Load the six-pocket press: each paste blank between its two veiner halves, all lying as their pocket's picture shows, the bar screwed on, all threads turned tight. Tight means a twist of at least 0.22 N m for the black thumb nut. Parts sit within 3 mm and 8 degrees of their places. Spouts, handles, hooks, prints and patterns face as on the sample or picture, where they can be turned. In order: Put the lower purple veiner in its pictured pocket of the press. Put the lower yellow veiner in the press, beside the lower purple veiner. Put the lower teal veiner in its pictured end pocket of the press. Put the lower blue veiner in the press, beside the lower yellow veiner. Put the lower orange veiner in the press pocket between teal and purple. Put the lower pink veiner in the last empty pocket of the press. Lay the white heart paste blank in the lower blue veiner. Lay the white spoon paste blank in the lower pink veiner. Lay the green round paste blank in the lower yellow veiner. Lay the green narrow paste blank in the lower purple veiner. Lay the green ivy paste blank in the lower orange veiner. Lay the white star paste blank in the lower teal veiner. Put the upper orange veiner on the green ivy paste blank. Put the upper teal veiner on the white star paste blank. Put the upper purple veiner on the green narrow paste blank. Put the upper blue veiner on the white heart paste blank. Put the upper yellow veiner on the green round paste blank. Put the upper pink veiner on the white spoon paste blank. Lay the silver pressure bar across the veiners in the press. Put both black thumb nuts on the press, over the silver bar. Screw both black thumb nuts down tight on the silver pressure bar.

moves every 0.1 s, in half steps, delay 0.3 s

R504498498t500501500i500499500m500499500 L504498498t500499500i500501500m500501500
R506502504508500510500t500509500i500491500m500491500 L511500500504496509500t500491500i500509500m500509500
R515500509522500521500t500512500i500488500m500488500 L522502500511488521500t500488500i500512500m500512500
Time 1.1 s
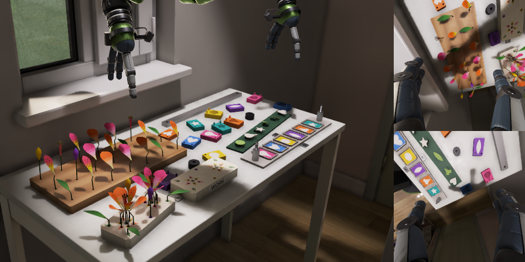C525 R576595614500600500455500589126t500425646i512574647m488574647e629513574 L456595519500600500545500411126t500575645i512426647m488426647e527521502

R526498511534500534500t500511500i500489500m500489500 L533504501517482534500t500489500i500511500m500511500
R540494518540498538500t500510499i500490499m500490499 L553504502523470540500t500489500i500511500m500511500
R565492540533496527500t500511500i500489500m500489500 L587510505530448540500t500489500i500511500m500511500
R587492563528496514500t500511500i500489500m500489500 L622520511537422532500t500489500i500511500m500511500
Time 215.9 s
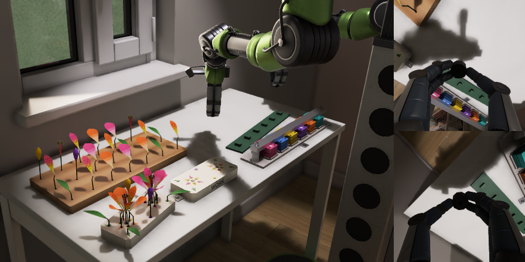C525 R574626627500600500523500403021t500481644i512518646m488519646e632550546 L516626557500600500502500600022t500520645i512480647m488482646e554551464

R502446499e500448500 L501446497e501448497
R502442499e500442500 L501440497e501442497
R502446499e500442500 L502446499e500442500
R499462498e500458500 L502462499e498458501
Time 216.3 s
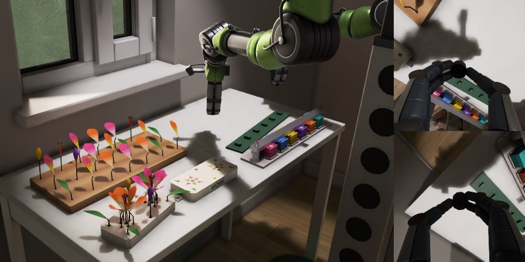C525 R574623627500600500523500403021t500481644i512518646m488519646e632548546 L516624557500600500502500600022t500520645i512480647m488482646e554549464

hold
hold
R502496499
hold
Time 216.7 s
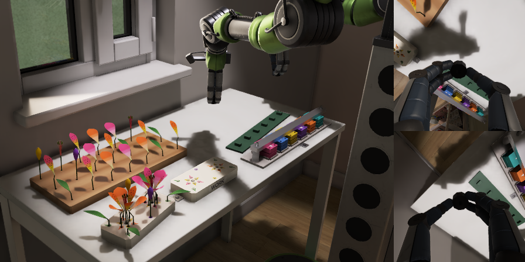C525 R574615627500600500523500403021t500481644i512518646m488519646e632539546 L516615556500600500502500600022t500520645i512480647m488482646e554540464

hold
hold
B499500500
B491500500
B477500501
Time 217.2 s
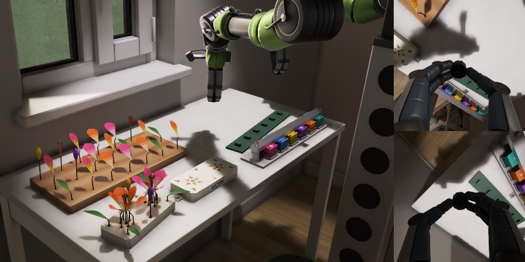C525 R574614627500600500523500403021t500481644i512518646m488519646e632538546 L516615557500600500502500600022t500520645i512480647m488482646e554539464

B461501501
B449501502
B441501502
B438501502
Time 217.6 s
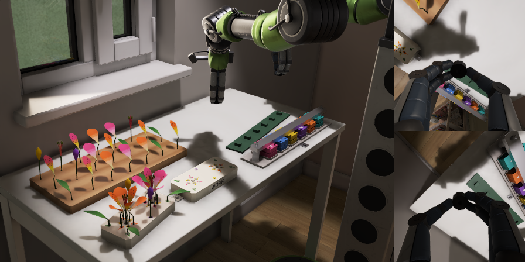C525 R577615624501600499523499403021t500481644i512518646m488518646e635538543 L520615554501600500502500600022t500520645i512480647m488482646e557539461

B441501502
B449501502
B461501501
B475501500
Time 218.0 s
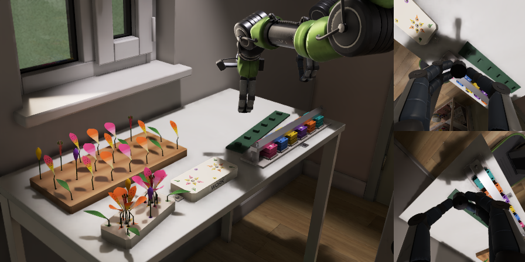C525 R597614606500600500523500403021t500481644i512518646m488518646e653538527 L539614535500600501502499600022t500520645i512480647m488482646e575539445

hold
hold
hold
Rt500515495
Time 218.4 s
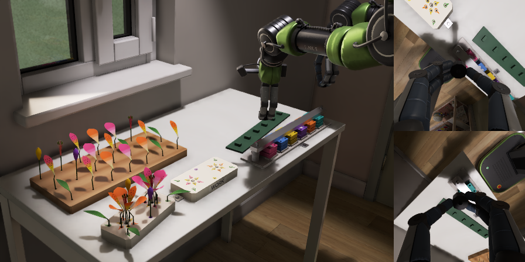C525 R607614596500600500524500403021t500481644i512518646m488518646e665538516 L550614525500600501501499600022t500520645i512480647m488482646e587539434

hold
hold
hold
Ri500485494m500488495
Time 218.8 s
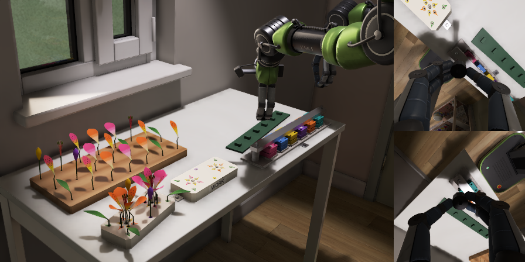C525 R605615598500600500524499403021t500481644i512518646m488518645e665538516 L548615526501600500501500600022t500520645i512480647m488482646e587539434

Rt500514495i500486494
Rm500489496
Rt500508498i500491497m500494498
hold
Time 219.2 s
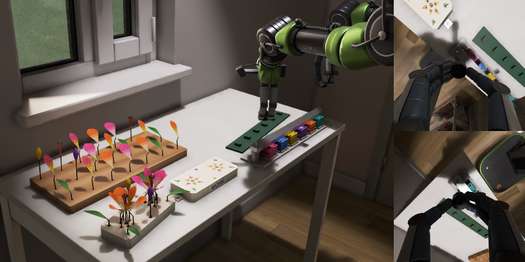C525 R607614597500600500524500403021t500480644i512518646m488518645e665538516 L549614525500600500501500600022t500520645i512480647m488482646e588539433

Rt500509497
hold
R501506497500496500500 L501506497500496500500
R502518499500490500500 L502518499500488500500
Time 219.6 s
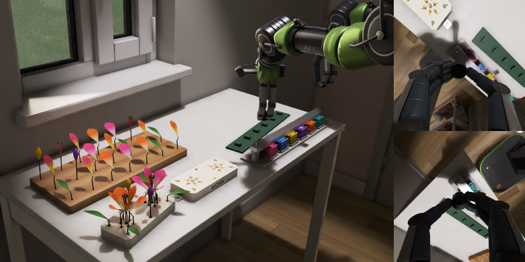C525 R606614597500600500524500403022t500479645i512518646m488518645e665538516 L549615526501600500501500600022t500520645i512480647m488482646e588539434

R504538498500480500500 L504538498500476500500
R506556498501470502500 L506558498500464500500
R505560496501468502500 L505562496501462502500
R505550496503472501500 L505550496501468502500
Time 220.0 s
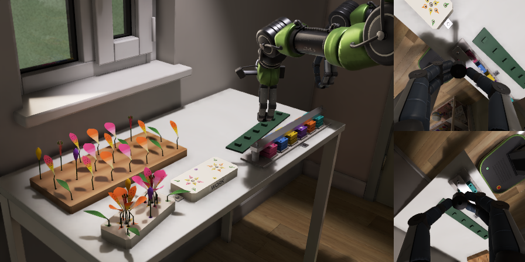C525 R606616597500600500527500404022t500479645i512518646m488518645e665538516 L549616526501600500498500600022t500520645i512480647m488482646e588539434

R503530497 L504530498501480502500
R503516497500490500500
R502504499500496500500 L502506499
hold
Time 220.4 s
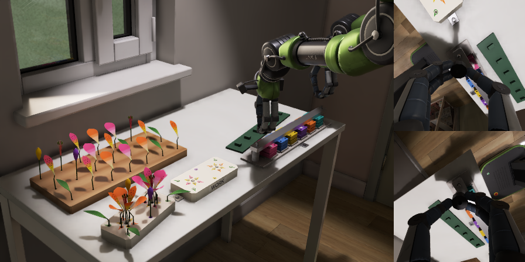C525 R607625597500600500542500409022t500479645i512518646m488518645e664538516 L550625525500600500479500598022t500520645i512480647m488482646e586539434

hold
hold
hold
R510508502 L491506495500494500500
R518516506 L484514492500488500500
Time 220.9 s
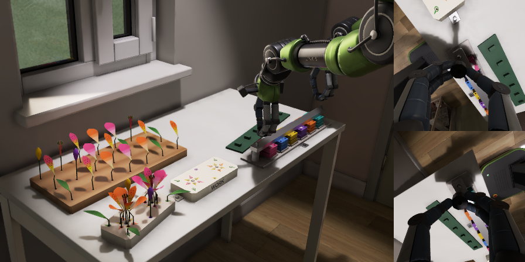C525 R607626597500600500544500410022t500479645i512518646m488518645e663539516 L550626525500600500476500597022t500520645i512480647m488482646e586539435

R521524509 L482522493500488500500
R518526506 L484526494500490500500
R510526504 L490524496
R507522501 L494522496500496500500
R503518501 L498518496
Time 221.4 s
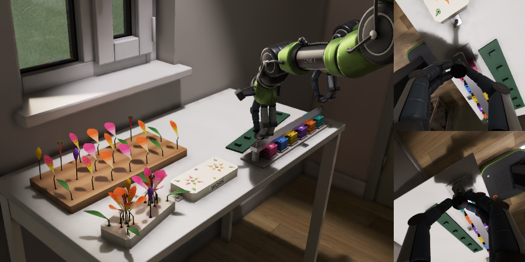C525 R609628598500600500544500410022t500479645i512518646m488518645e663539516 L547629525500600500471500596022t500520645i512480647m488482646e586539435

R502514499 L501514497
L502508499
hold
Rt500512496i500489496m500492497 Lt500491497i500509497m500505499
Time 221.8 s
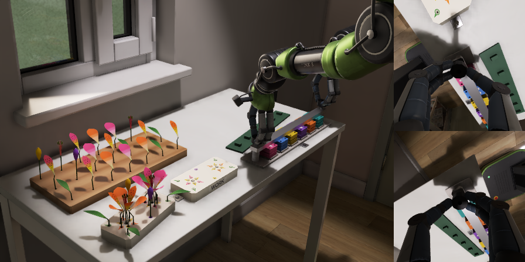C525 R610632598500600500544500410022t500479645i512518646m488518645e661539517 L546632524500600500469500595022t500520645i512481647m488482646e585539437

Rt500514495i500487495m500490497 Lt500490497i500510497m500506499
Rt500516494i500485494m500488496 Lt500489496i500511496m500507498
hold
R501502497500512500500t500516494 L501502497500512500500m500507498
R501502497498534501500 L501502497500534500500
R503502497498562501500 L500502496498562501500
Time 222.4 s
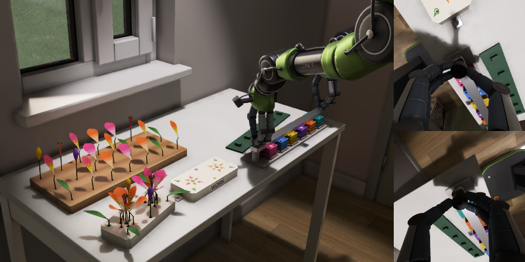C525 R610633598500600500544500410021t500480644i512518646m488518645e661539518 L546633524500600500469500595021t500520645i512481646m488482646e585539437

R503502497500584500500 L501502497500584500500t500488496m500507498
R501502497502600499500 L501502497500600500500t500487495i500511496m500508498
R501502497501616497500t500517493 L501502497502616499500t500486495
R501502497502632499500 L501502497502634499500
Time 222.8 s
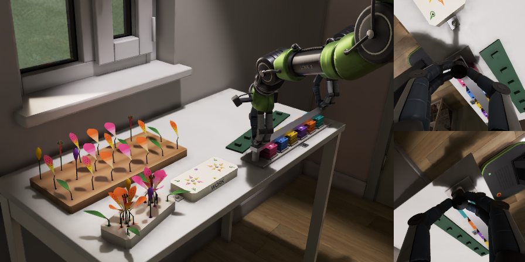C525 R610633598500600499531500405021t500480644i512517645m488518645e661539519 L547633524500600500483500598021t500520645i512481646m488483646e585540438

R501502497502646499500t500518493 L501502497502646499500
R503502497501652497500i500485494m500488496 L501502497501652497500
R501502497499654498500t500519493 L501502497501654497500
R501500497499654498500 L501502497499654498500
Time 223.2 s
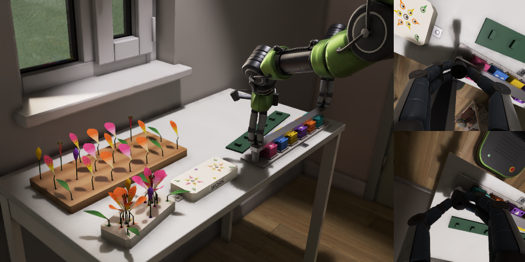C525 R610633598499600499474499404021t500480644i512517645m488517645e658540524 L547633524499600499540501592021t500520645i512482646m488483646e583540444

R501500497499654498500 L501502497499654498500
R500500496499654498500 L501500497499654498500
R500500496497654499500 L501500497497654497500
R500500496497654499500 L499500498497654499500
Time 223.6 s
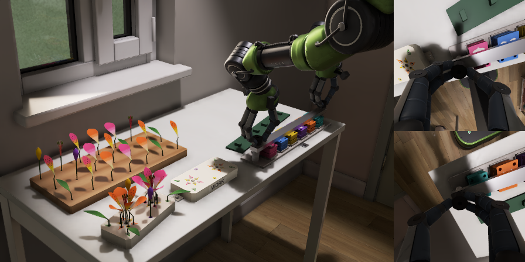C525 R610633598499600500411499454021t500480644i512517645m488517645e649540534 L547633524498600500595501532021t500520644i512482646m488483646e575539454

R501500497497654499500 L499500498497654499500
R501500497497654499500 L499500498497654499500
R499500498497654499500 L499500498497654499500
R499500498498654501500 L499500498498654501500
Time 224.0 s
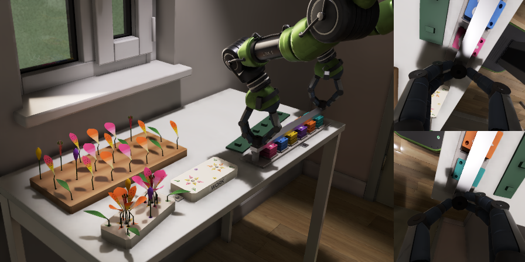C525 R610633598499600501407498536021t500480644i512517645m488517645e643538543 L546633524499600501587501451021t500520644i512481646m488483646e570537465

R499500498498654501500 L499500498498654501500
R499500498498654501500 L500500500498654501500
R499500498498654501500 L500500500496654502500
R499500498499654503500 L500500500499656503500
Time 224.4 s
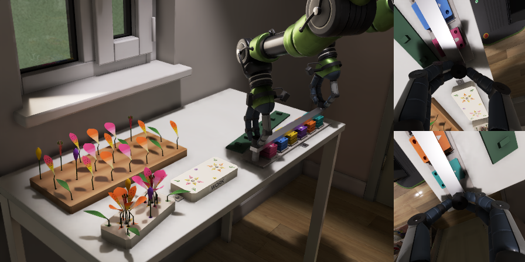C525 R610633598500600501464499593021t500480644i512517645m488517645e643538547 L546633524500600501523501403021t500520644i512481646m488483646e571537470

R499500498499656503500 L502500499499656503500
R499500498499656503500 L502500499499656503500
R499500498499656503500 L502500499499654503500
R500500500501654502500 L502500499501654502500
